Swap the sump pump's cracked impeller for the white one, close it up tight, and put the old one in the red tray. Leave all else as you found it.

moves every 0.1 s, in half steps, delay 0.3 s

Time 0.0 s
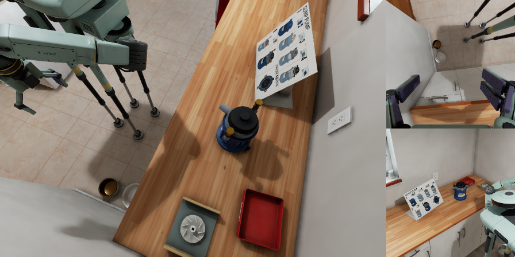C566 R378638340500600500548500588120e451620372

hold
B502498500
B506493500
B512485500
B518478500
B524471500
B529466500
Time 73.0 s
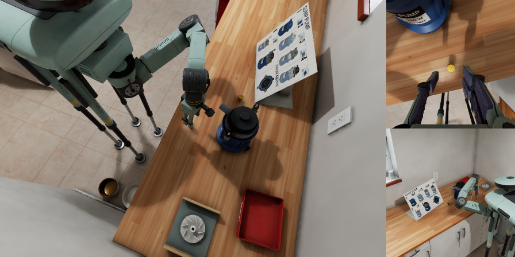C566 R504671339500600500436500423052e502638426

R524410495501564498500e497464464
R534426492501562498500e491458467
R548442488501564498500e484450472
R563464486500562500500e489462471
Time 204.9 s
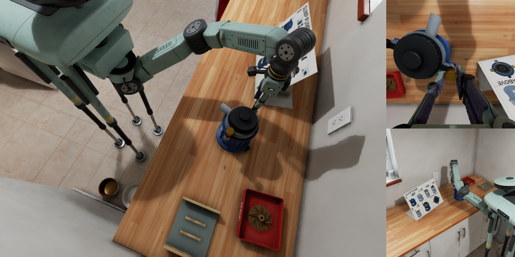C566 R565645344500600500537501593027e508625401

R500500500500408500500
R500498500500384500500
R501498498500380500500
R500500500500382500500
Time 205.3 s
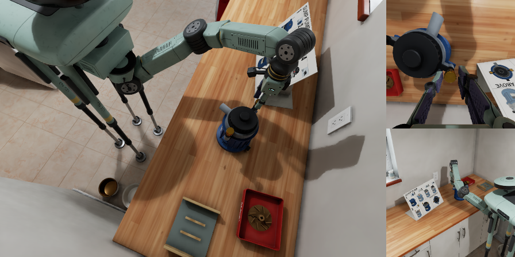C566 R565646344499600500524500597033e508625401

R500500500500380500500
R500500500500380500500
R500500500500380500500
R500500500500380500500
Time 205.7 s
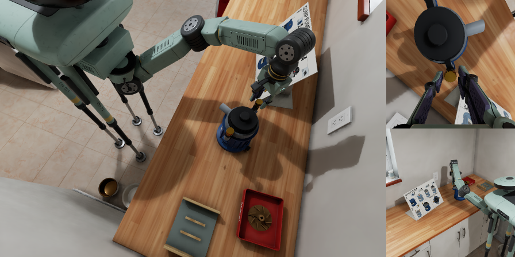C566 R565645344500600500443500582033e506621401

R500500500500382500500e495490501
R500498500500380500500e497496501
R500500500500380500500e499500502
R500500500500378500500e499502502
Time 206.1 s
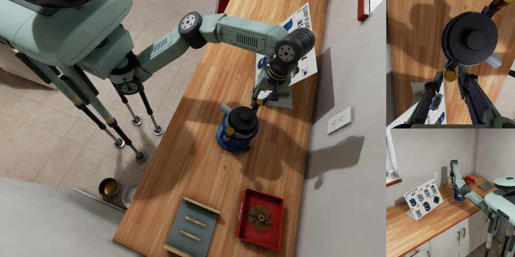C566 R565645344500600500400500510033e504618401

R500500500500380500500e501502503
R500500500500380500500e499502502
R500500500500382500500e500500500
R500500500500382500500e500500500
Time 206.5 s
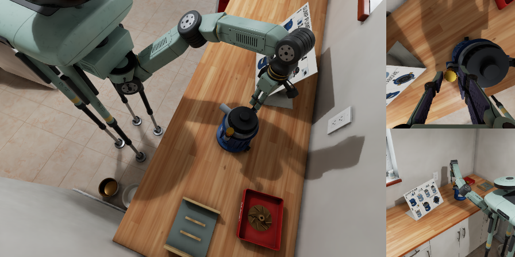C566 R565645344500600500428500430033e504618401

R500500500500382500500e500500500
R500500500500378500500e500500500
R500500500500382500500e501500498
R500500500500382500500e501500498
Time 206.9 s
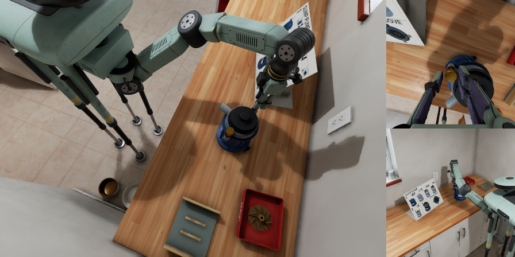C566 R565645344500600500506500400033e504618401

R500500500500380500500e501500498
R500500500500378500500e501500498
R500500500500388500500
R500500500500428500500e500500500
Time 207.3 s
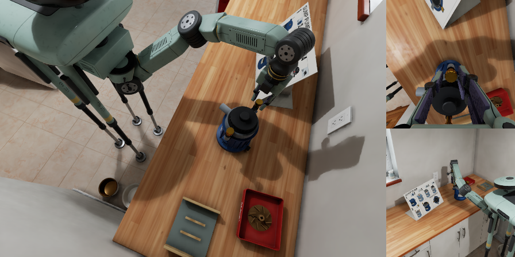C566 R565645344500600500580500440033e504618401

R500500500500472500500
hold
hold
hold
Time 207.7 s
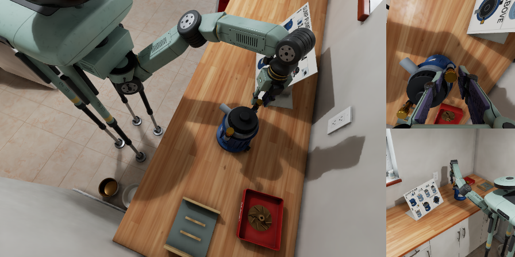C566 R565645344500600500600500510033e503618400

hold
R500500500500500500488
hold
hold
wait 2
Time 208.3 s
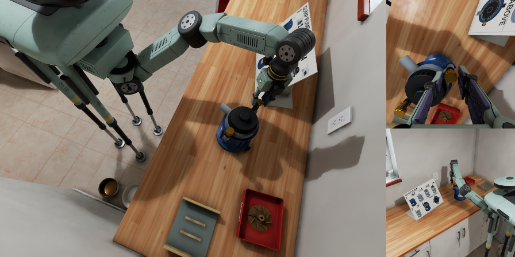C566 R565645344500600500599500512033e504618401

hold
R500500500500526500495
R500500500500572500500
R498500499500608500500
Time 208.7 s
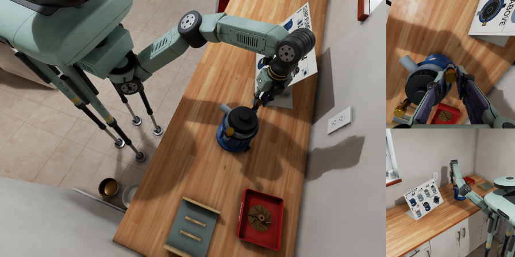C566 R565645344500600500599500512025e504618401

R498500499500618500500
R498500499500622500500
R498500499500620500500
R497500501500620500500
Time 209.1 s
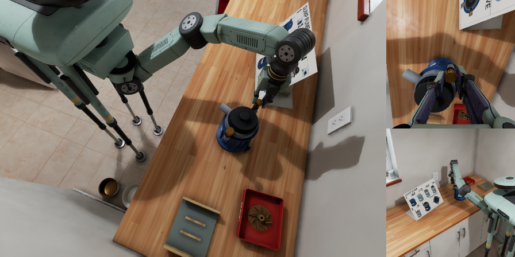C566 R565645344500600500595500469025e505620401

R497500501500618500500
R497500501501622503500
R497500501501620503500
R497500501500620500500
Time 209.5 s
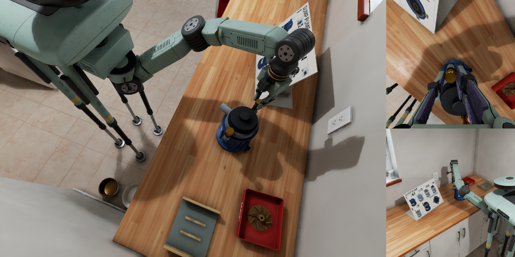C566 R565645344501600500538500408025e507623401

R496500502500618500500e501502503
R496500502502620501500
R496500502502620501500e498496499
R498500503502620501500
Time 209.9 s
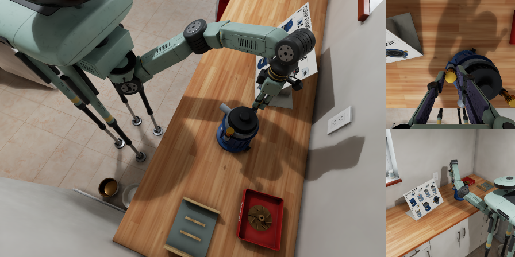C566 R565645343501600500454500411025e508626401

R498500503502618501500e498498499
R498500503502618501500
R498500503502618501500e498496499
R498500503502620501500
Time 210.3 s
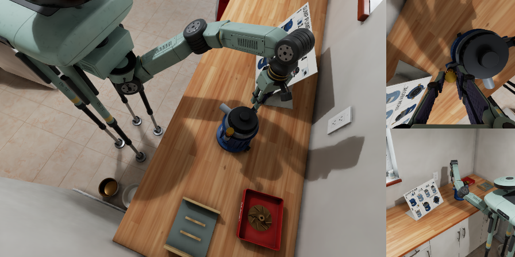C566 R565645343501600499402501479025e508626401

R498500503502620501500e498496499
R501500503502620501500
R501500503502622501500e497496498
R501500503500620500500
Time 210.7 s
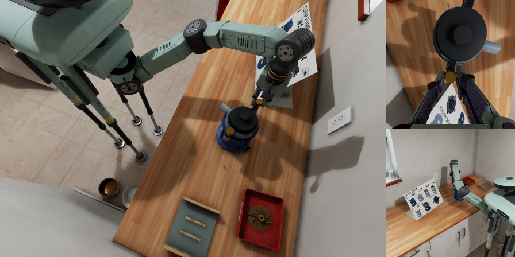C566 R565646343500600499420501560025e508626401

R501500503500618500500e497496501
R501500503500592500500
R499500502501546498500
hold
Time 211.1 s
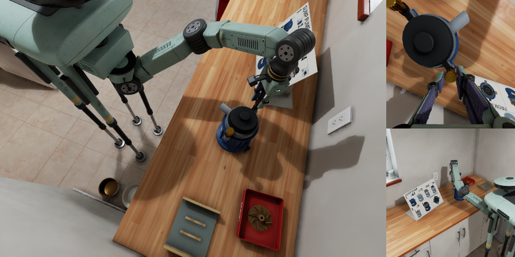C566 R565646344499600499495500600025e508625401

hold
R502500501502500501510
R502500501502500501507
hold
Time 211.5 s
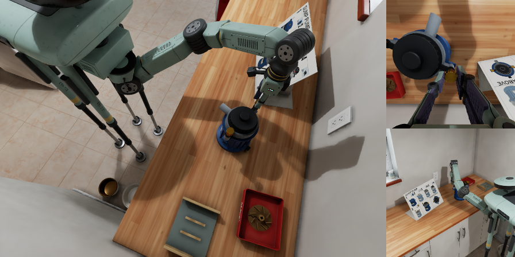C566 R565646344500600500536500593025e508625401

hold
R498500499500492500500
R498500499500452500500
R500500500500410500500
